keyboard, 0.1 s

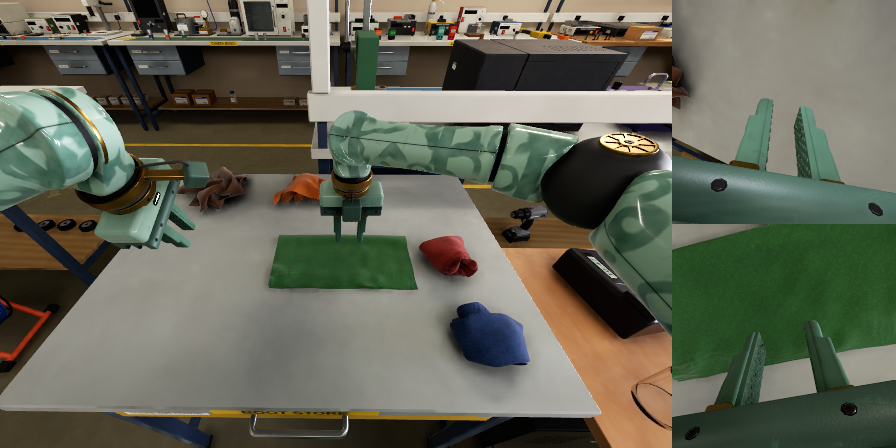R 27 385 377, 0 100 0, 100 0 0, 34. L -249 296 294, 0 94 35, -1 35 -94, 20. Base. Head 0 43. Camera 1269, 0 68 73, 100 0 0

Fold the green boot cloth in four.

R> a1 f5 s1 z22
